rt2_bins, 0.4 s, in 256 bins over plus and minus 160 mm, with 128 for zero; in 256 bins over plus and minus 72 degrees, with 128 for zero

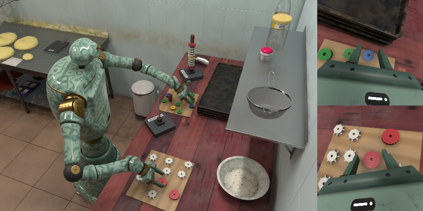R 513 -377 847, 71 6 -70, 7 -100 -1, 67. L 688 269 859, 69 -14 -71, -20 -98 0, 48. Base. Camera 614 -1205 2120, -9 75 -66, 100 8 -4

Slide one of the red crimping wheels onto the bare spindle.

0 127 128 120 128 128 128 100 128 128 128 128 128 128 145 128 128 128
